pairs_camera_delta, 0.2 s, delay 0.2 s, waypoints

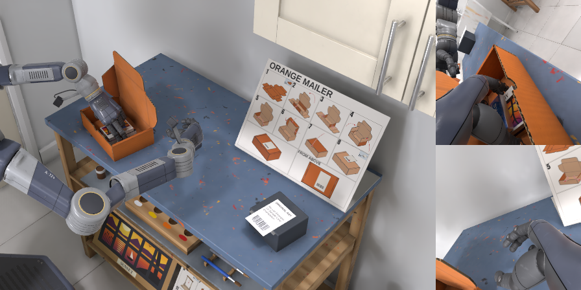R -125 -53 1768, -54 -20 82, 81 -40 43, 42, tips 15 19 125, 24 76 126, 6 75 125, -10 40 66, -21 39 60. L -335 -43 1882, 27 59 77, -59 -53 61, 94, tips 15 8 124, 23 -102 125, 6 -101 126, -10 -40 66, -22 -39 60. Base. Camera 2039, 0 -74 -68

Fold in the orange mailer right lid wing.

R: position x=-10 y=-8 z=+10 rotation rx=+0.0 ry=+0.0 rz=+0.0 grip=+1 thumb thumb_x=+0 thumb_y=+0 thumb_z=+0 index index_x=+0 index_y=+0 index_z=+0 middle middle_x=+0 middle_y=+0 middle_z=+0 ring ring_x=+0 ring_y=-1 ring_z=+0 little little_x=+0 little_y=+0 little_z=+0 | L: position x=-1 y=+6 z=+5 rotation rx=+1.2 ry=-0.7 rz=+0.7 grip=-1 thumb thumb_x=+0 thumb_y=+0 thumb_z=+1 index index_x=+2 index_y=+1 index_z=+0 middle middle_x=+0 middle_y=+0 middle_z=+0 ring ring_x=+0 ring_y=+0 ring_z=-1 little little_x=+0 little_y=+0 little_z=-1 | base forward=+0 left=+0 turn_left=+0.0
